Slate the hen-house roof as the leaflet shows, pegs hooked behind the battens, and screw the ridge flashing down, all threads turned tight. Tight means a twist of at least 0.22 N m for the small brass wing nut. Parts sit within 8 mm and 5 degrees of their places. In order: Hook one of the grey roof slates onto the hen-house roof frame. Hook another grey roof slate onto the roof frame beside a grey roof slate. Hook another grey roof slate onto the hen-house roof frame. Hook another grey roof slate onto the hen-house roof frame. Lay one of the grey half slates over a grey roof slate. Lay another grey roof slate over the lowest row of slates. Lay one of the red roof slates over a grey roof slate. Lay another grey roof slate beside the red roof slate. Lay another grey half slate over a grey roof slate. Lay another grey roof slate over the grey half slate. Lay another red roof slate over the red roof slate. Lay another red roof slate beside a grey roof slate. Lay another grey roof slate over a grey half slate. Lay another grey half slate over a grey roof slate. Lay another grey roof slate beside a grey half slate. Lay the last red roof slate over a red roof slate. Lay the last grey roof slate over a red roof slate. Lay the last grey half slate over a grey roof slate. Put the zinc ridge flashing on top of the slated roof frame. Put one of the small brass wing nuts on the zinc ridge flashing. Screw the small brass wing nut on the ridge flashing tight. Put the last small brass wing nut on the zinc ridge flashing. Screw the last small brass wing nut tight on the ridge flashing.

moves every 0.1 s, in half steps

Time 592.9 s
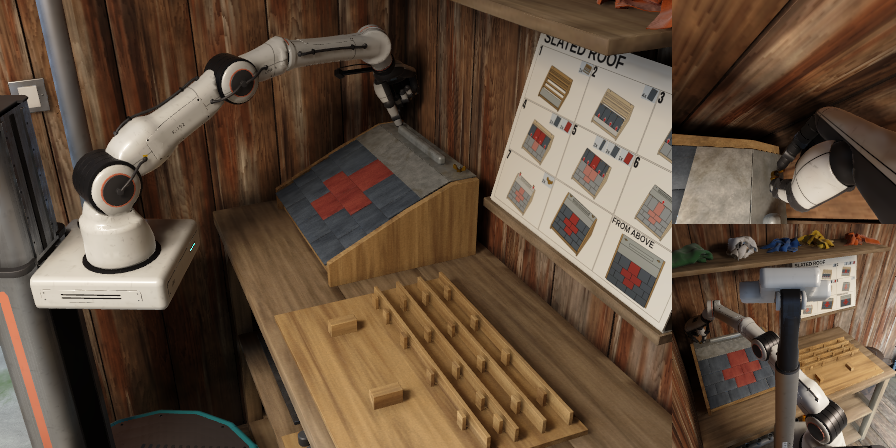C528 R540679743528596498518496598005t520547677i522585678m509562606r486557594l470555585e438617648

hold
R496496501500502500500t504506499i501496499
R496496501500514502500t502511497i501490497m500500497r500501497l501501498
R498496500503526504500t502516495i502485495m500499495r500500496l501501496
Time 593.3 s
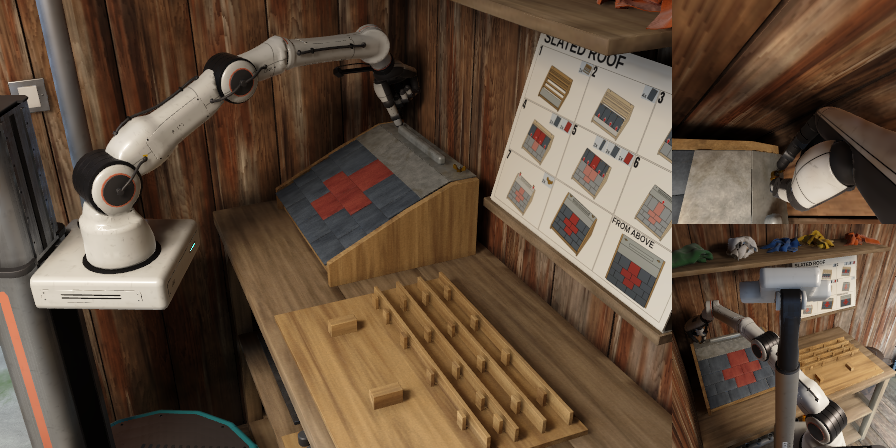C528 R540679744526596497525496597004t519547677i522583678m509562604r486557592l470556584e438616648

R498496502503532504500t503517495i502485495r500500496
R498496502500534502500i502488496m500500495r500500496l501501496
R498494500500534502500t506515496m500500495r500500496l501501497
R498494500500534500500t505514496r500501496l501501497
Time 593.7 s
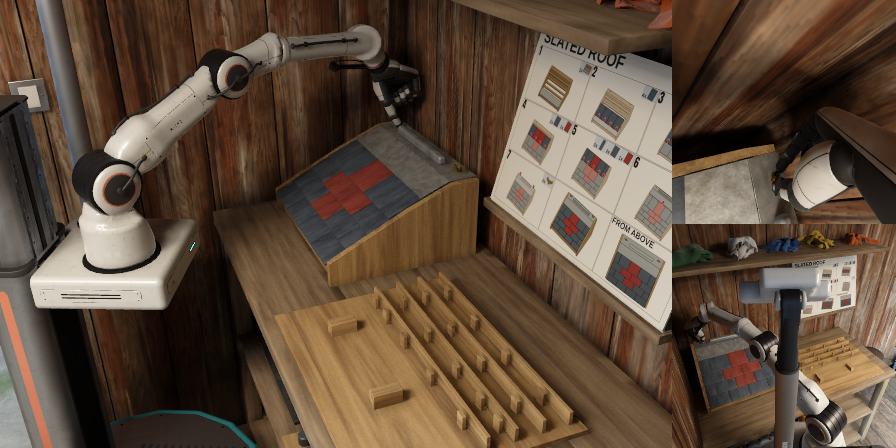C528 R540679744522597492548496588000t517549676i523579677m509562598r486557587l470557579e435614650

R498496500500534500500m500500496r500501496l500501497
R498496500500534500500t506513496i501491497m500500496r500501496l500500497
R500494500502534500500t507512497i501492498m500500496r500501496l500501497
R500494500502534502500t507511497i501493498m500500496r499501497l500501497
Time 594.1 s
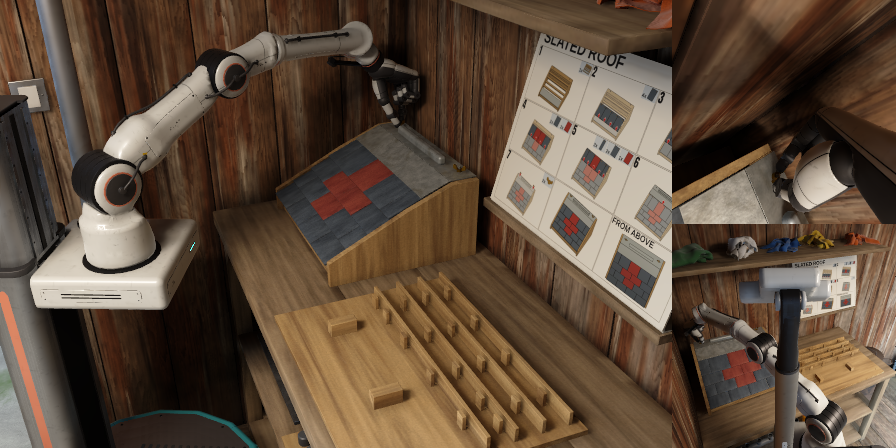C528 R540679744519598488568496573001t515549676i524579677m509562593r486558582l470558575e433615653

R500496498503534504500m500501496r499501497l500501497
R499496496505532503500t508510498i500495498r499502498l500501498
R499496496505524503500i500496499m500502498
R499496496503518504500t509509499i500497499r500502499
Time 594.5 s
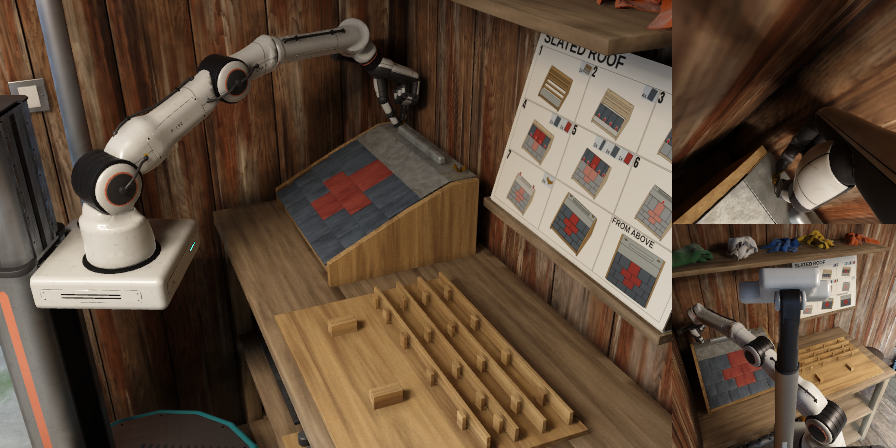C528 R540679744513599489581496559002t513548676i524579677m509564590r485560580l469560572e433619655

R497496494502514502500t509509499
R495498497500496498500r500501500
Ri499497499m500499501l501499501
R498498498
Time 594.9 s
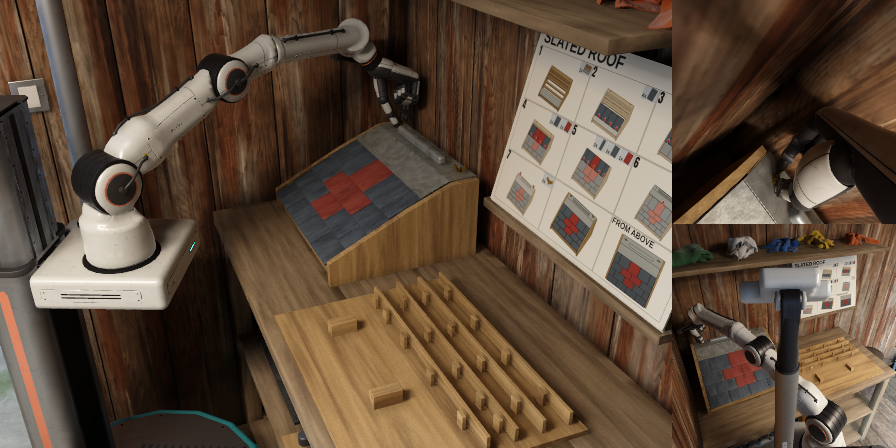C528 R540679744514598489580496559002t513548676i524579677m509564590r486561580l469559573e433618655

hold
hold
R497498496495494497500t509508498i500498499m500500501r500499501l500500501
R495498497491484493500t509500500i499507501m500500503r500497504l501498503
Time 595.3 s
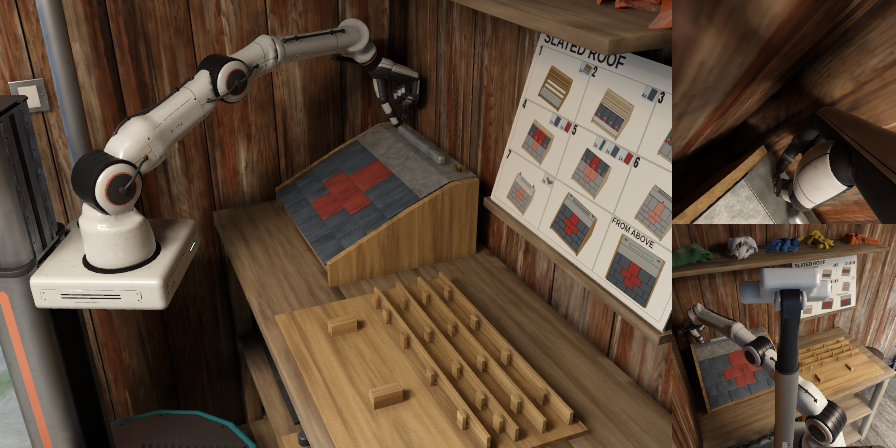C528 R540679744516598487578496563002t514548676i524579677m509563591r486560581l469559574e433619655

R495496497488478490500t508488500i498517501m500499510r500497509l501497508
R493490497488476488500t507483500i498522501m500499507r500498511l501498506
R493476497491480491500t505483500i498520500m499499510
R489460494495486495500t501491500i499509500m499500507r500499504l500500502
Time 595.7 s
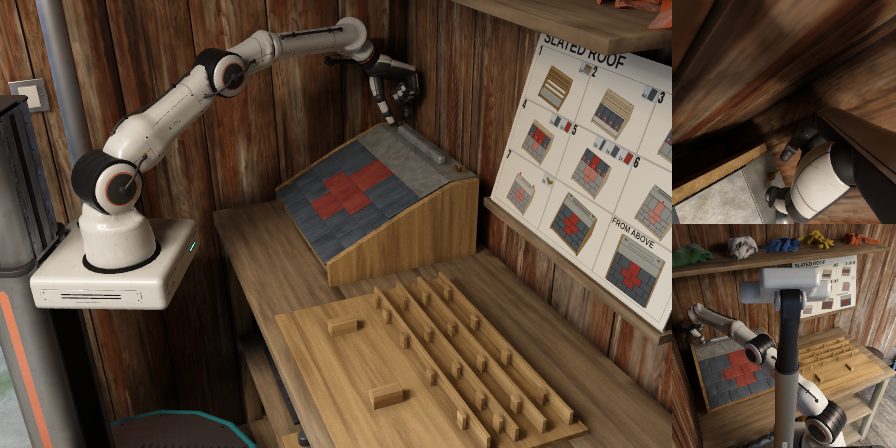C528 R540675744525595483566497575030t521531676i521602678m509562602r486557592l469556580e432615654

R470448478503498504500t500498500i499502500m500499505r500500502l500500502
R445442462510508513500i500499500m500500502l500500502
R429446449515514518500i500498500l501500503
R422454444515516520500
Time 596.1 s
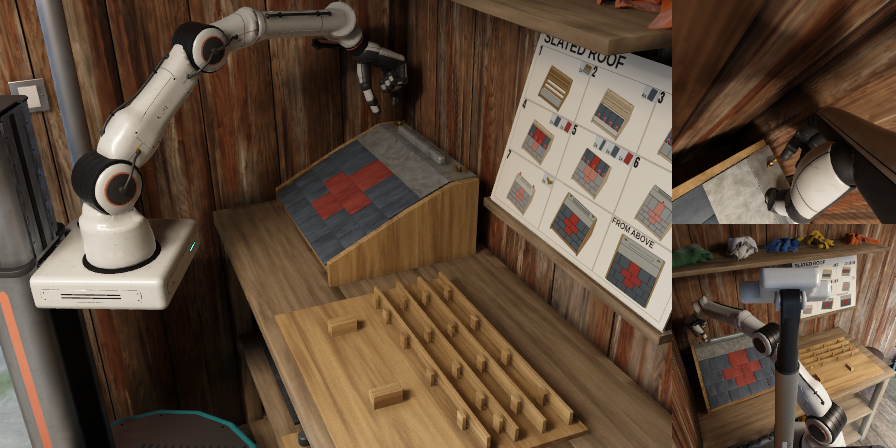C528 R528665736516598489570496571030t521530676i521603678m509561605r486557594l470556584e424598646

R422458444516516522500
R424460445514516522500
R436466452511514518500
R452474463508510515500
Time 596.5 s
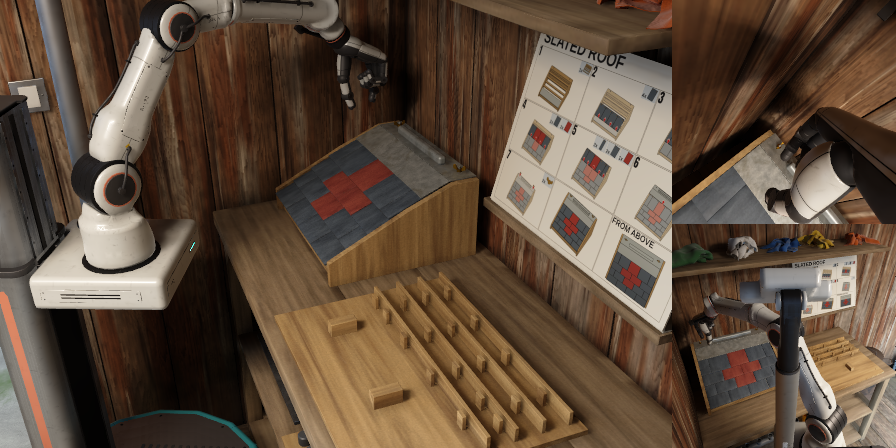C528 R512657726503600499578498563030t521530676i521603678m509561605r486557594l470556584e412583633

R472486480504506510500
hold
hold
hold
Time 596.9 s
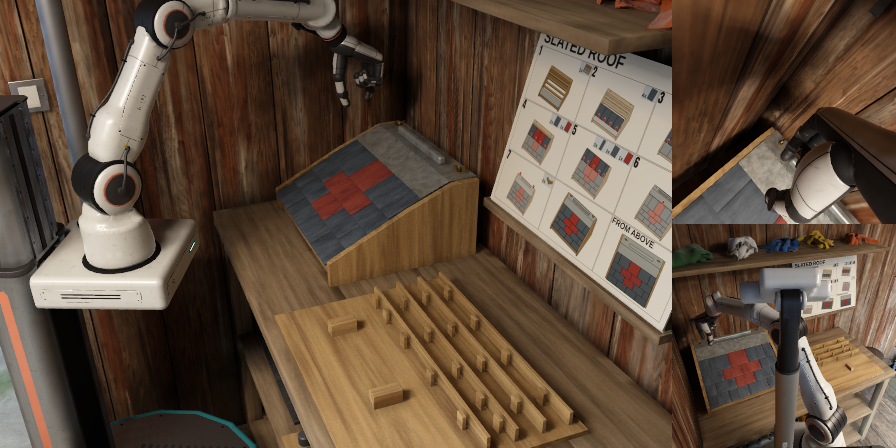C528 R510656725500600500579500561030t521530676i521603678m509561605r486557594l470556584e410581631

hold
hold
R498498498
hold
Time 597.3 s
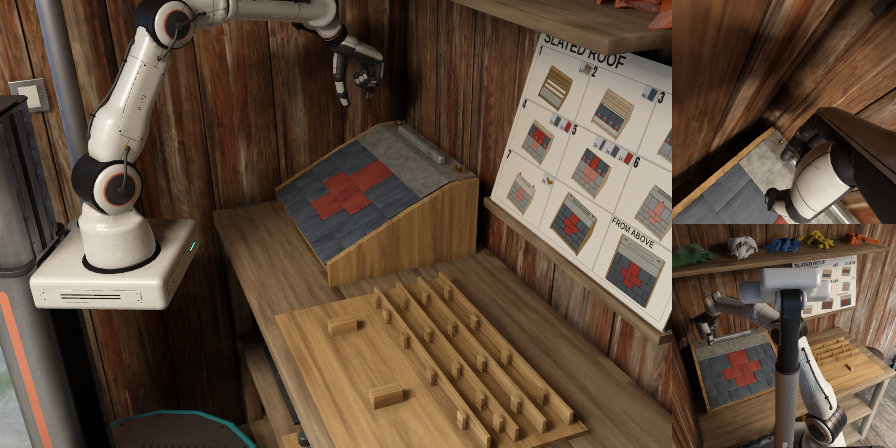C528 R510656725500600500579500561030t521530676i521603678m509561605r486557594l470556584e410581631

hold
hold
hold
hold
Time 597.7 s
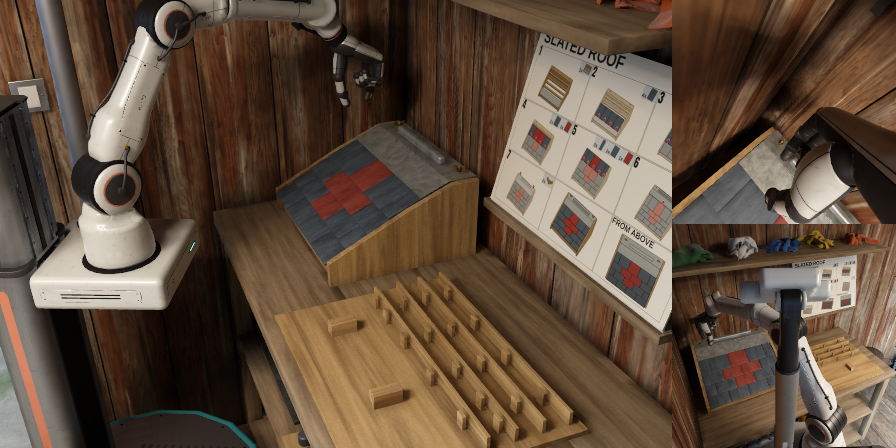C528 R510656725500600500579500561030t521530676i521603678m509561605r486557594l470556584e410581631

done
